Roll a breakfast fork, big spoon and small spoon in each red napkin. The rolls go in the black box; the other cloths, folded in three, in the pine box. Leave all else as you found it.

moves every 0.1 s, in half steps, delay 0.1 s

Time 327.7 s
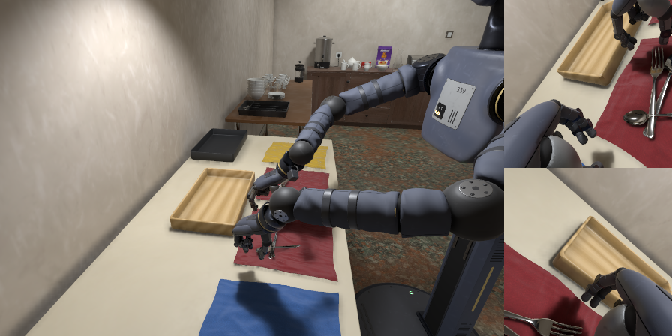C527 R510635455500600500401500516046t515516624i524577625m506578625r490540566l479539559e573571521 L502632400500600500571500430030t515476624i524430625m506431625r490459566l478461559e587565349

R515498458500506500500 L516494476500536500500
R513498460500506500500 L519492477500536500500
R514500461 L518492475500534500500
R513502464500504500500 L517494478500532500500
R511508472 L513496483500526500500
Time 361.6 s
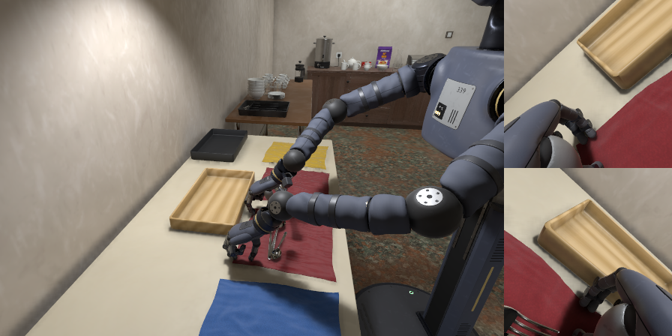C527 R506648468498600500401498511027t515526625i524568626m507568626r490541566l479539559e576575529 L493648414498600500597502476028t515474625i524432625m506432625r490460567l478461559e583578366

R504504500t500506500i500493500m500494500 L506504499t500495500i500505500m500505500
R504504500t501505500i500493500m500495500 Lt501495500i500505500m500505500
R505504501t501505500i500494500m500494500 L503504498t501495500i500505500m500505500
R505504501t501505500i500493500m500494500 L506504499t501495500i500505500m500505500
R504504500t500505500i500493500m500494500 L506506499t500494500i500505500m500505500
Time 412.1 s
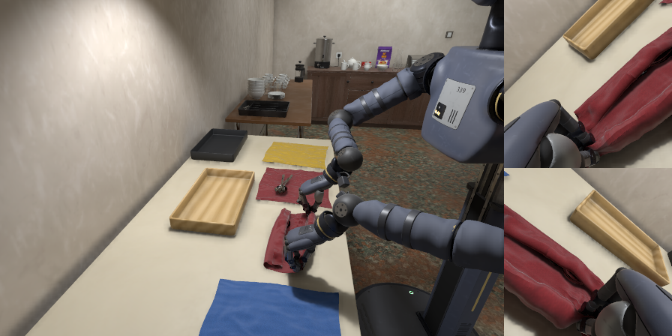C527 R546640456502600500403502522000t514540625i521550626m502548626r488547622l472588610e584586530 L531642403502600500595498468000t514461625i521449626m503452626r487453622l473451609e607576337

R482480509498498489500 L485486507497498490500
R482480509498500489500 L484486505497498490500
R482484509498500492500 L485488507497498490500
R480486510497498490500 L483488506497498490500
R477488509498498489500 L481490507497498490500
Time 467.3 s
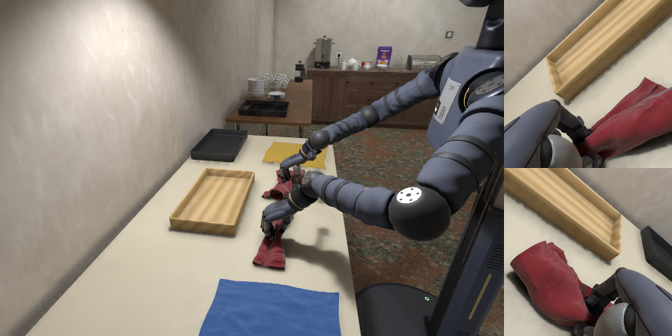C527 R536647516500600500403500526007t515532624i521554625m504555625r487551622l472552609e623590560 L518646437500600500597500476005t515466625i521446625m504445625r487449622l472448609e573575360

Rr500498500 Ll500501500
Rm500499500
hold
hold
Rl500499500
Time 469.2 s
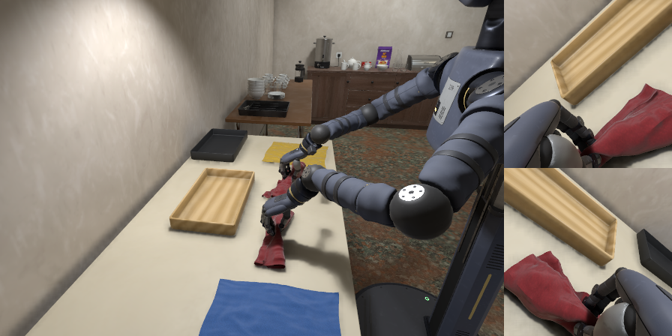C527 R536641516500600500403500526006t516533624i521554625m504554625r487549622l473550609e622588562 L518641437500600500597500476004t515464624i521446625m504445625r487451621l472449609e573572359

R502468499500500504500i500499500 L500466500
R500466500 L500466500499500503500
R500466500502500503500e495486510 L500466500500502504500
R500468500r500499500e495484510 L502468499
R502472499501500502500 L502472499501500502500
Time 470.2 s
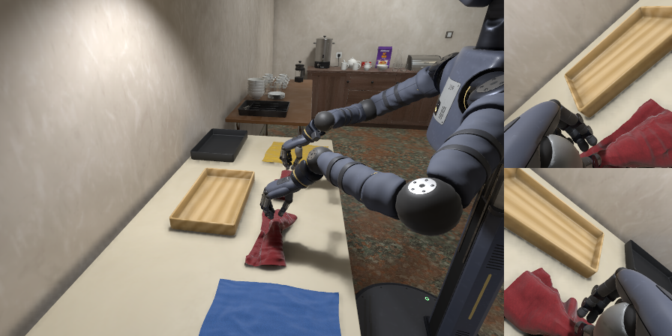C527 R536627516495600501404495526005t515534624i521554625m504555625r487550622l472553610e621584565 L518627437495600502597505475010t515466624i521441625m504441625r488443621l472440609e573568355

Rr500505500
Rt500504500i500496500m500497500r500499500l500497500 Lt500497500i500503500m500503500r500503500l501504500
R498500492t501505499i500498499m500499500l500496500 L498500497t500496499i500501500m500501500
R493500481t500503500i500497500m500497500 L494502490501498502500t501491498i500503499m500502499
R484502465499498503500t501504499i500498500m500499500 L489502481t500499500i501500500m500501500r500501500l500501500
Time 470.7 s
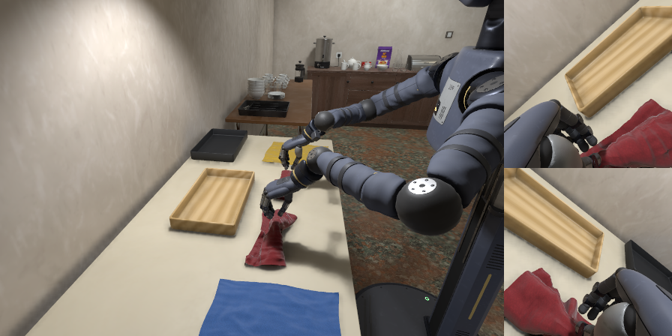C527 R535627515495600501404495526006t515536624i521558625m504558625r487558622l472560610e621584564 L517627437495600502597505475007t515464624i521442625m504442625r488442621l473440609e573568355

R478504452500496504500t501509497i500495499m500497499 L483504473502498503500t500495498i500503499m500502499
R475504443500496504500t500501500i500499500m500499500 L478502467502498503500t501491497i500506499m500503499
R473502439498498504500t500504499i500497499m500498499 L477504465504498502500t500502500i500499500m500499500
R473502439498496504500t500497501i499500500m501500500e467502457 L476504463504496502500t500499500i500499500m500501500
R473504439t499496501i500501500m500501500e467500457 L477504462503496505500t499507502i500497501m500498501
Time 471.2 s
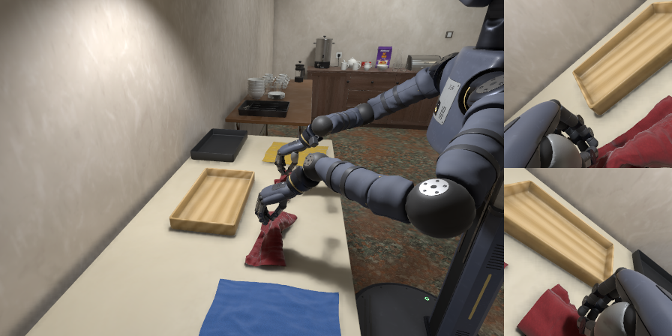C527 R530628503492600500403492524000t516541623i521555625m504556625r487557622l472559609e614587555 L512628430493600503597508477000t516457622i521445624m504444624r488443621l473442609e576566351

R473504439500496504500i500502501m500501501e469502453 L477504462503496505500t500499500i500502500m500501500e510486482
R473502439499496505500e473504451 L476504463t501493498i500505499m500502500
R473502439499496505500t500499501e476502452 L476504463504498502500t501487495i499508497m500503498
R473502439498496504500e475500450 L477506465505498504500t501489496i499507498m500503499
R473504439498496504500e476498449 L480510470503498505500t499507503i500498501m500498501
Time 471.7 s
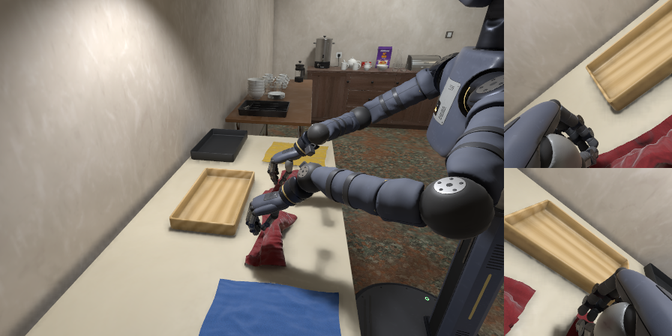C527 R522629487489599499403489520004t515537624i521556626m504557625r487557622l472559609e606587543 L506629420489599506597511480000t516456622i521445624m504445624r488443621l473442609e578563347

R474504441499498505500e478498448 L482512474502498503500t500508503
R475508447499498505500 L484518482502498503500
R479514454 L487524489
R482522466499498503500 L490528495501500502500
R486528476498498504500e491494477 L490530495502500503500
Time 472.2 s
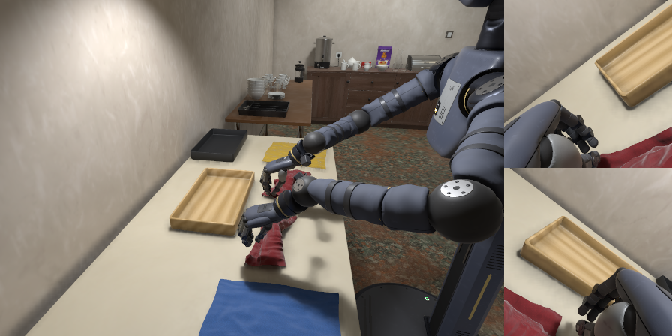C527 R515631472486599498403486518004t515537625i521556626m504557625r487557622l472559609e601587529 L501633414486599508597515482004t515462624i521444625m504443625r488443621l473442609e580564346

R487532482e489488486 L491528493
R488532484499500505500e487484487 L492526495501500502500
R492532486e489488486 L493524497
R492530491499500503500e493496485 L496522498501500502500
R494526494 L499520498
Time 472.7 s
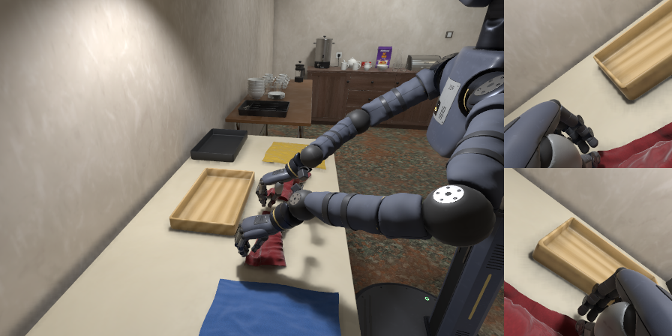C527 R512639467482598497403483517004t515537625i521556626m504556625r487557622l472559609e598584524 L499640413485598510597517482004t515462624i521444625m504443625r488443621l473442609e580567348

R498522497 L500514500
R500514500 L498508501
R500508500
R500504500 L500502500
hold
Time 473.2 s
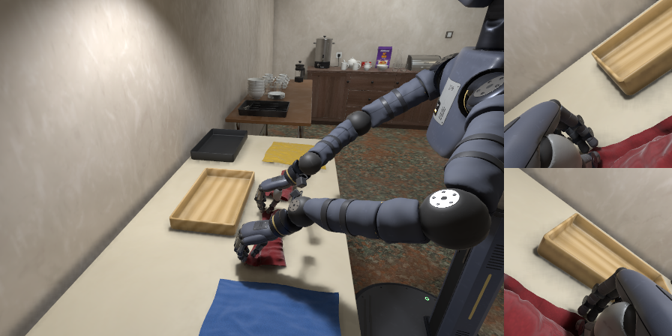C527 R511644466482598496403483517004t515537625i521556626m504556625r487557622l472559609e598585521 L498644413484598510597517482004t515462624i521444625m504443625r488443621l473442609e580569349

hold
hold
R501500502 L500502500
R501502502 L502504499
R501506502 L502506499
R500508500 L502506499
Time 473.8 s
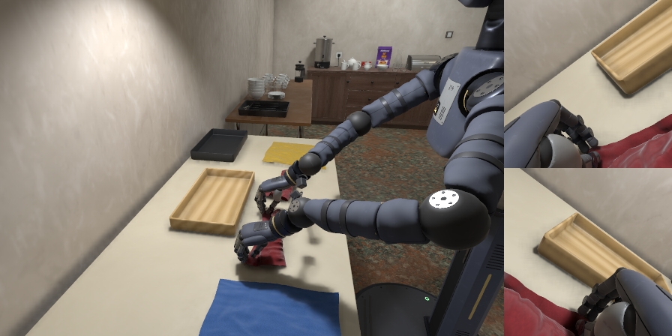C527 R511645466482598496403483517004t515537625i521556626m504556625r487557622l472559609e598585521 L498645413484598510597517482004t515462624i521444625m504443625r488443621l473442609e580569349

R500510500 L500510500
R502510499 L500510500
R503510501 L500510500
R501510502 L502508499
L502506499
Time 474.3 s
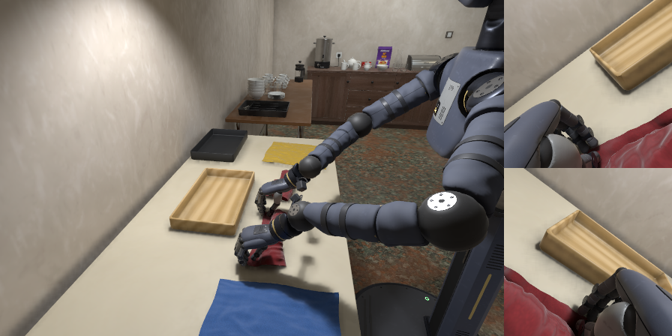C527 R511647466482598496403483517004t515538625i521556626m504556625r487557622l472559609e599586520 L498647412484598510597517482004t515462624i521444625m504443625r488443621l473442609e580571349

R501506502
L499506498
R498506501t500498500
hold
Lt499502501
R498506501t500497501 L498504501
R497506502 L497504499t499503501
R495506503 L496506500
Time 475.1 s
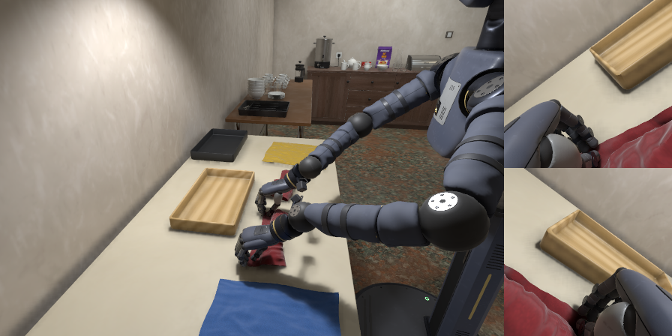C527 R511647466482598496403483517003t515538624i521556626m504556625r487557622l472559609e599587520 L498647412484598510597518482003t515462624i521444625m504443625r488443621l473442609e580571350

R491506505 L493506500
R489506504 L490506499
R485508507 L487506498t499502500
R485508507 L487506498
R486508508t499498500 L487506498
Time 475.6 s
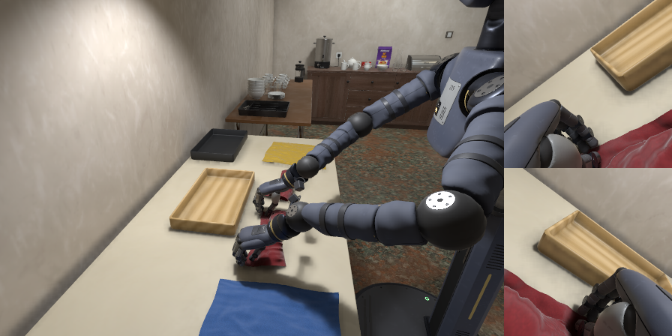C527 R509647466482598496403483517004t516537624i521556626m504556625r487557622l472559609e598586519 L497647412484598510597518482005t515463625i521444625m504443625r488443621l473442609e579571350

R485508507 L487506498
R484508508 L487506498t499501500
R485506507 L486506497
R486506508 L485506498t499500500
R486506508t499499501 L486506499
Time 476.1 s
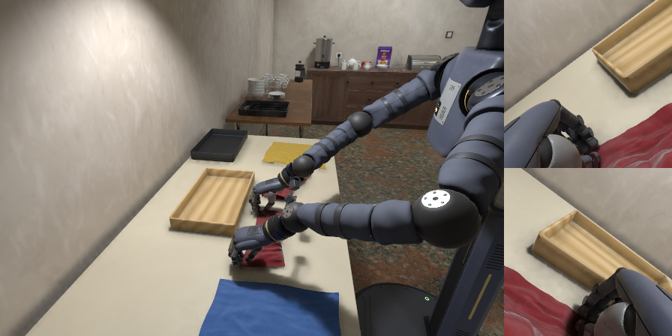C527 R506647467482598496403483517005t515537624i521556626m504556625r487557622l472559609e598585517 L494647412484598510597517483005t515463624i521444625m504443625r488443621l473442609e578571352

R485506507 L487506498
R485506507 L489506497
R490508506 L492506498
R492508507 L495506499
hold
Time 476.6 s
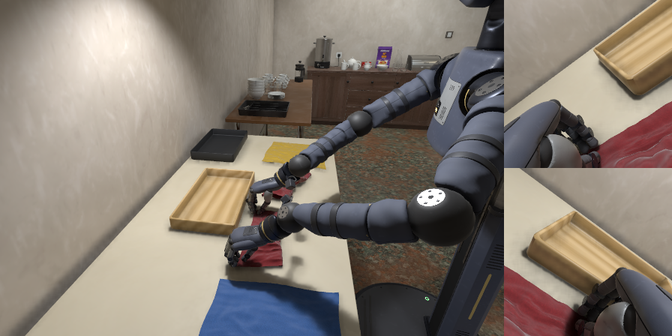C527 R503647468482598496403483517004t515537625i521556626m504556625r487557622l472559609e597584515 L491647412484598510597518483004t515463624i521444625m504443625r488443621l473442609e577571353

hold
hold
R496508505501500502500t498498500 L497506499501500502500
R496508505501500506500 L496506500
R494508506503500510500 L495504499501500506500t499500501
R493506504503500512500 L493504500501500509500
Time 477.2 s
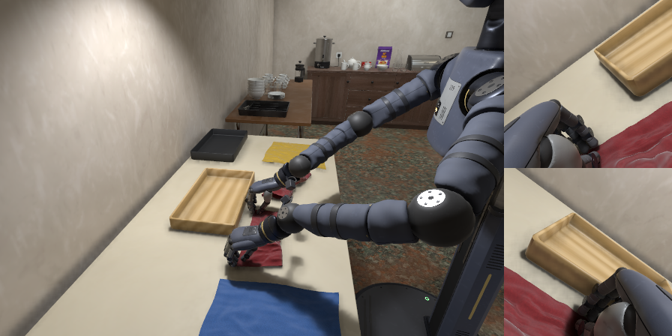C527 R502647468479598496404480517004t516537624i521556626m504556625r487557622l472559609e597584515 L491647412483598511597519483004t515463624i521444625m504443625r488443621l473442609e577572353

R490506503504502514500 L493506500500500512500
R490506503503502517500t497499501e503504498 L490506499501500513500t498501500
R490506503504500519500 L490506499502500515500
R490506503504500519500 L490506499504500514500t498502500
R490508503503500517500t498498500 L493506500503498512500
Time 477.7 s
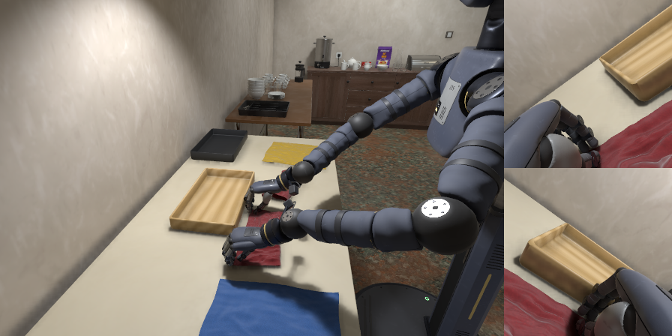C527 R500647469465594499408466516003t515538625i521556626m504556625r487557622l472559609e598585515 L489647412472595512594530483003t515462624i521444625m504443625r488443621l473442609e580576353

R493506504504500514500 L493504500502498511500
R493506504502500511500 L493504500501500509500t498503500e505510504
R493506504501500506500t499496500
L497504499499500503500
R498504504501502502500
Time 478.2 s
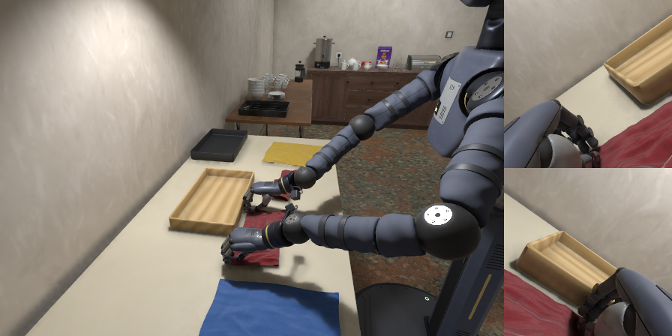C527 R498647469456590500411457515003t514538624i521556626m504556625r487557622l472559609e599587514 L487647412465593514591537484004t515462624i521444625m504443625r488443621l473442609e582579353

R499504503 Lt498502501
Rt499497501
Rt500491501i500505500m500505500r500505500l500505500 Lt498508501i500495500m500495500r500495500l500495500
R499502503t500481501i500513500m500513500r500512500l499513500 L499502498t499519500i500487500m500487500r500488500l500487500
R501496502501500497500t500469500i500517500m500523500r501517500l500519500 L500498500499500498500t499531499i500479500m500481500r500483500l500481500
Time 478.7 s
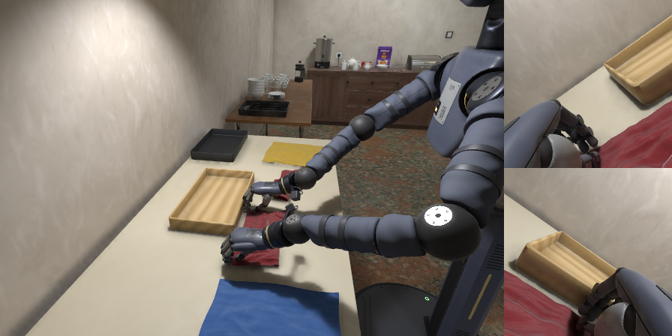C527 R498647469455590501412456516007t515537623i521559626m504558625r487560622l472561609e599587513 L487647412464592514591538484007t515463624i521441625m504441625r488441621l473439609e582579353

R501490502500500496500t500458498i500524500m500529499r501521500l498523500 L502490499500500496500t499541497i500475500m500479500r500479501l498476500
R504486502499500494500t500456496i500523500m501526499r500523500l500521499 L504486500499500494500t500541496i500480500m500484500r500484501l500483500
R505484501498500492500t501462494m501523498l501513498 L506484499499500494500t500532495m500487500r500486500l501490500
R506482499499500491500t500474494m500512499 L504482500499500494500t501519496r500491499
R510478497499498491500t500488497m500507500l501502499 L506476499499502494500t500499501r500495499l501497499
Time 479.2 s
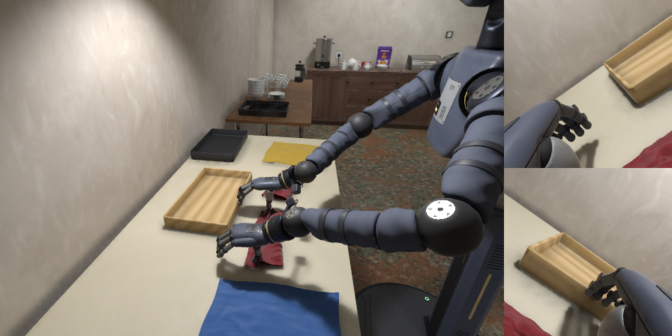C527 R499643469460592500410461516090t516487620i521590626m505594624r487590622l472591608e598586517 L489643412468594513593534484084t515512620i521412625m504414625r487415622l472411609e581576352

R517474490497496488500t501511504m499500501l501500500 L515474502498502489500t500486504
R527474483494496483500t501518506m500495502l500499501 L527474502498504485500t500483504
R532474479494494478500t501518504m500493501e491482520 L534474505499506482500t500486503
R534478475493492476500t498512502l500501500e485472521 L541478506499508479500
R537482473494490475500e483466518 L543482509499508479500
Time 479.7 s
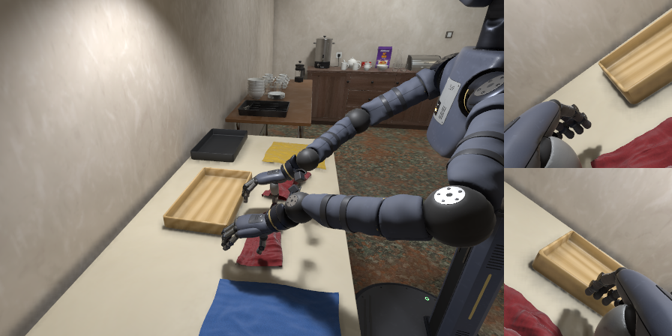C527 R506636465474596495404475514077t517499624i521590626m504592625r487591622l472591609e597583522 L495637413480597512595522480070t515497624i521412625m504412625r487411621l473410609e580567348

R537486473494490475500e486474511 L543486509499508479500
R536492474494490478500e493486504 L543490509499510479500
R532498476496492481500e497494499 L538496510498510480500
R530500480497492483500 L533498508498510485500
R523502484497494488500 L523502507500508488500
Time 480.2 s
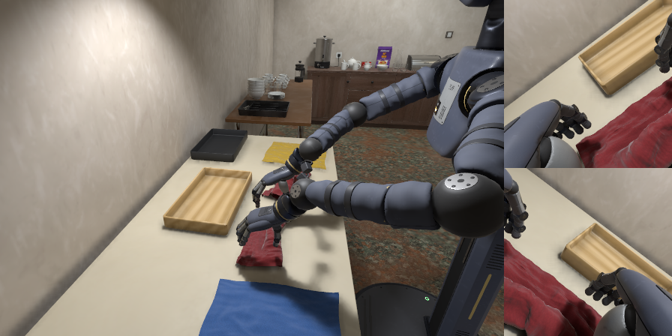C527 R516634458494599489400494506072t515503625i521590626m504591625r487591622l473592608e594578524 L506634415499599512596505472068t515495625i521412625m504412625r487411621l473410609e580560345

R513502490498496492500 L514502503500504493500
R507500496 L507500503
R502500499
hold
hold
R500502500t500494500i500506500m500505501r500506500l500505498 L500502500t500505500i500495500m500495500r500494500l499494498
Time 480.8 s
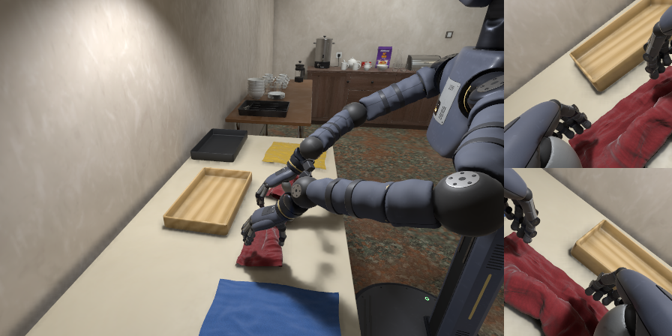C527 R518635456499599488400500504072t515503625i521590626m504591625r487591622l473592608e594578524 L509634416503599512595500469068t515495625i521412625m504412625r487411621l473410609e580559344

R500504500t500487499i500512499m500512500r500510500l500508496 L500506500499500498500t500513500i500490501m500487500r500487500l499490496
R501510502r500510500l500508496 L503510501l499490496
R501514502501500497500i500507499r500508500l499506497 L503512501i500492500
R500516500 L502516499
R500516500m500501500l499504498 L502516499l500498499
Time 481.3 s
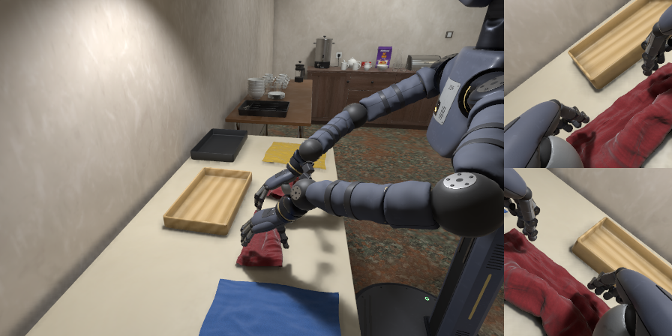C527 R518637456500599488400501504096t515490624i521603625m504602625r487603622l473599605e594578523 L510637416504599512595500469093t515508624i521399626m504399625r487399621l472401605e580560345

R500516500 L503518498499500498500
R500516500 L503516501
R502516499499500498500 L503516501
R502516499 L502516499
R500514500 L502516499
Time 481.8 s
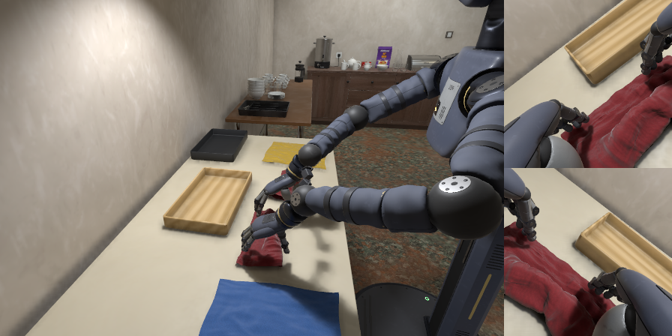C527 R519641456501599488400502504096t515490624i521604625m504603625r487604622l472601604e595580522 L510641415505599511595499469093t515508624i521400626m504399625r487399621l472399604e580562346

R500514500 L501514502
R500514500 L501512502
R500514500 L500512500
R501512502 L500512500
R501512502 L500512500
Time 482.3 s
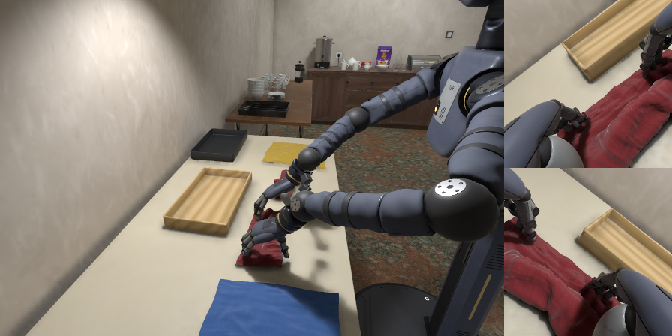C527 R518645456501599488400502504096t515490624i521604625m504603625r487604622l472601604e596581520 L510645416505599511595499469093t515508624i521400626m504399625r487399621l472399604e579564347

R500512500 L500512500
R500510500 L500512500
R500508500 L500508500
L500504500
hold
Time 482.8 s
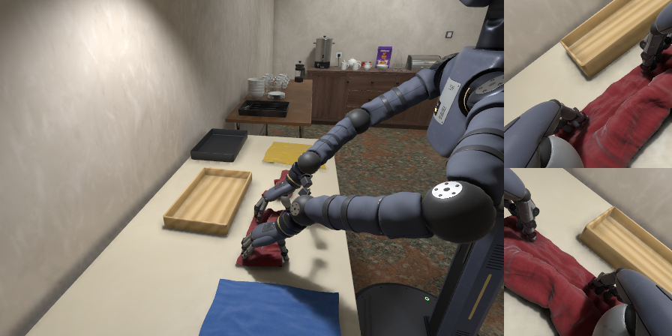C527 R518647456501599488400501504096t515490624i521604625m504603625r487604622l472601604e596583519 L510647415505599511595499469093t515508624i521400626m504399625r487399621l472399604e579565347

L500504500501500497500
hold
hold
R498504501m499500501 L500504500m499499500
R495504503 L498504501
R492504502m499501501 L494504501
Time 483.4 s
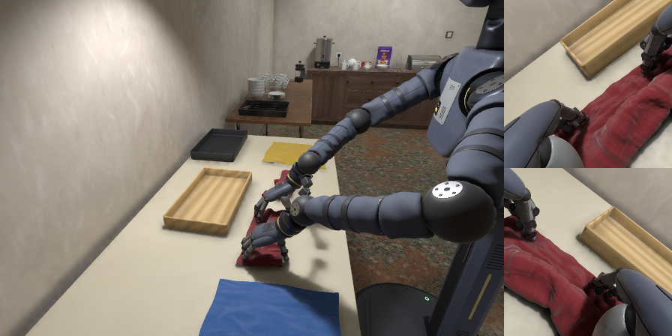C527 R518647456500599488400501504096t515490624i521604625m504603625r487604622l472601604e596583519 L510647416505599512595499469093t515508624i521400626m504399625r487399621l472399604e579565347

R488504503 L489504502m500499501
R486504504 L487504501
R484506505 L487504501
R484506505 L487504501
R484506505m500502500 L487504501
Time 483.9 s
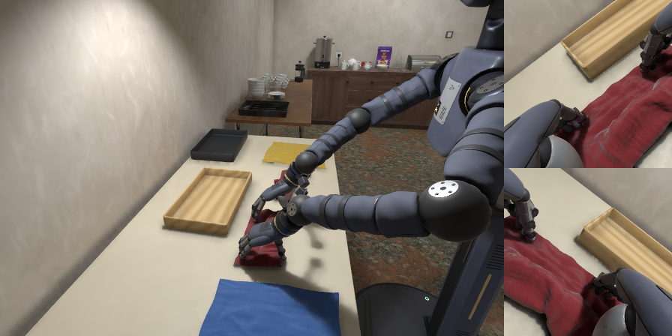C527 R516647456500599488400501504096t515490624i521604625m504603626r487604622l472601604e596582518 L508647416505599512595499469093t515508624i521400626m504400626r487399621l472399604e578565349

R486506504 L488504503
R489506504 L489504502m499498500
R490504503 L491504501
R492504502 L493504500m499497500
L496504500m500497500
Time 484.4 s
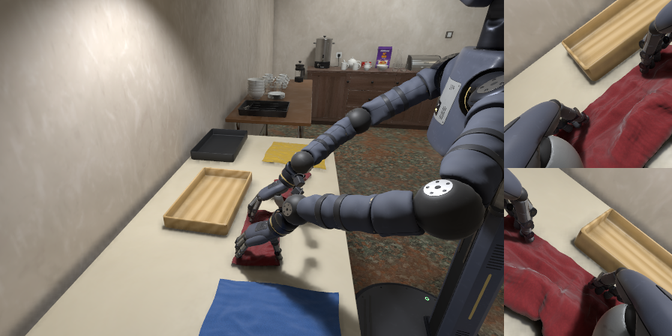C527 R513647457500599488400501504096t515490624i521604625m504604625r487604622l472601604e595581515 L506647416505599512595499469093t515508624i521400626m504399626r487399621l472399604e577566350

hold
hold
R499500503t500507501i500492501m500496500r500496500l500496502 L498498501t500495500i500501499m500504500r500505500l500504502
R499494503 L500494500i500501499
R501494502m500496500r500496500l500496502e495492508 L502494499t500495500i500500499r500505500
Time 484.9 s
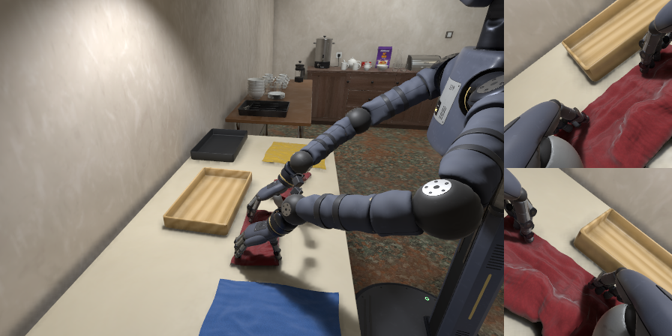C527 R512647457500599488400501504096t515491624i521602625m504603625r487603622l472600604e595581515 L505647416505599511595499469092t515507624i521401626m504398625r487400621l472400604e576566350

R506496499t500504500i500496500m500495500r500496500l500495502 L504496500t500495500m500505500r500505500l500503501e498490497
R508498498t500503500i500496500r500496500l500495502 L507496500t500495500i500496498r500505500
R506498499t500503500i500496500m500495500r500496500 L507498500t500495500i500493498m500505500r500505500
R506500499t500503500i500496500m500495500r500496500l500494501 L508500498t500495500i500491498m500505500r500505500l500506502
R506500499t500504500i500496500m500495500r500496500l500493501 L508500498t500495500m500505500r500505500l501512503
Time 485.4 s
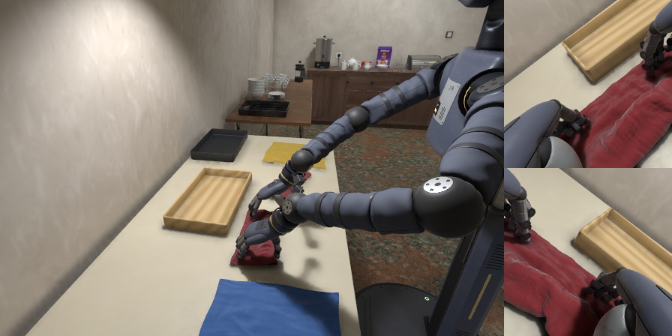C527 R513646457501599488400502504079t515499625i521592626m504596625r487596622l472592608e595580517 L506646416506599511595498469078t515499624i521404627m504406625r487408621l472405607e577564349

R506500499i500496500m500495500r500496500l500493501 L506500499t500495500m500505500r500505500
R507500500t500503500i500496500m500495500r500496500l500494500 L507500500t500495500m500505500r500505500l500507501
R507500500t500503500i500496500m500495500r500496500l500495500 L507500500t500495500m500505500r500505500l500504500
R506500499t500503500i500496500m500495500r500495500l500496500 L508500498t500496500m500505500r500505500l500503500
R506500499t500503500i500496500m500495500r500495500l500495500 L508500498t500496500m500505500r500505500l500504500
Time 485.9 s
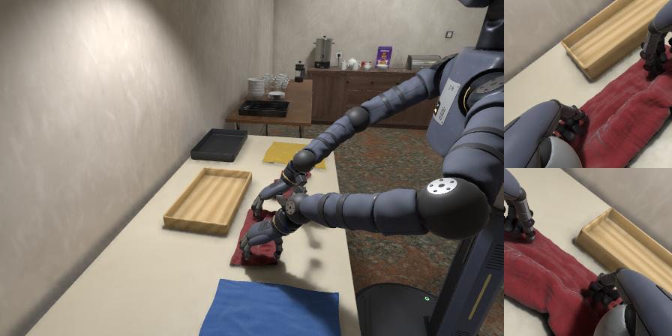C527 R515646456501599488400502504068t515504625i521586626m504588625r487590622l472581609e595581518 L508646416506599512595498469071t515492624i521396625m504414625r488416621l472418610e578564348

R506500499t500503500i500496500m500495500r500495500l500495500 L506500499t500496500m500505500r500505500l500504500
R507502500t500503500i500495500m500495500r500495500l500496500 L507500500t500496500m500505500r500505500
R507502500t500504500i500495500m500495500r500495500l500495500 L507500500t500496500m500505500r500505500l500504500
R507502500t500504500i500495500m500495500r500495500l500495500 L509502499t500497500m500505500r500505500l500504500
R506502499t500504500i500495500m500495500r500495500l500495500 L508502498t500497500m500505500r500505500l500504500
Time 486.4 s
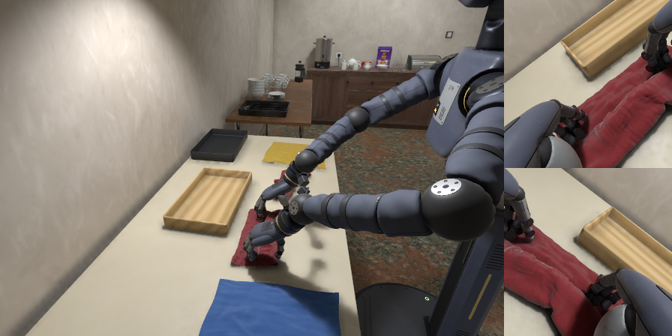C527 R517647456501599488400502504056t515509625i521579626m504580626r487582622l472575609e595581519 L510646415506599512595498469062t515486624i521396625m504422626r488424621l473423609e579564347

Rt500505500i500494500m500495500r500495500l500495500 L504504500t500497500m500505500r500505500l500504500
R502502499t500505500i500494500m500495500r500495500l500495500 Lt500497500m500505500r500505500l500504500
Rt500505500i500494500m500495500r500495500l500495500 Lt500497500m500506500r500505500l500504500
Rt500505500i500494500m500495500r500495500l500495500 Lt500497500m500505500r500505500l500505500
Rt500506500i500494500m500495500r500495500l500494500 Lt500496500m500506500r500505500l500505500
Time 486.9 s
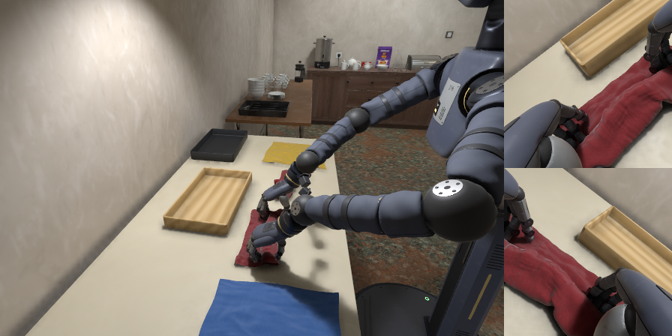C527 R517647456501599488400502504041t515515625i521571626m504573625r487575622l472566609e596582519 L511647415506599512595498469054t515482624i521396625m504429626r488431621l472430609e579564347

Rt500506500i500493500m500495500r500494500l500494500 Lt500496500m500506500r500505500l500506500
Rt500507500i500493500m500495500r500495500l501494500 Lt500496500m500506500r500505500l500506500
Rt500507499i500492499m500495499r500494500l501494500 Lt500496500m500506500r500505500l500506500
Rt500508499i500491499m500495500r500494500l500494500 Lt500496500m500506499r500505500l500506500
Rt500508499i500491499m500495500r500494500l500494500 Lt500495500m500506499r500505500l500506500
